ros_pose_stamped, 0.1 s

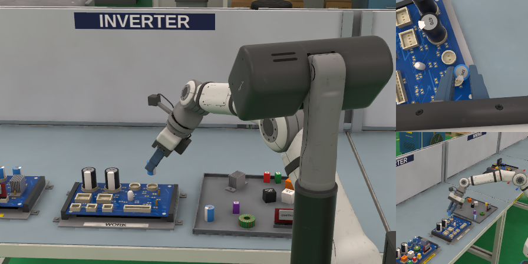R 673 395 888, 18 51 -84, 95 -33 0, 20. Camera -789 309 1578, 92 -2 -38, -2 -100 0
pose: {position: {x: 0.6731, y: 0.3949, z: 0.8877}, orientation: {x: -0.781, y: -0.557, z: -0.230, w: 0.164}}
gripper: {position: 0.0202}

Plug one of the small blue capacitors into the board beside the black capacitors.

pose: {position: {x: 0.6703, y: 0.4062, z: 0.8880}, orientation: {x: -0.730, y: -0.622, z: -0.214, w: 0.183}}
gripper: {position: 0.0004}
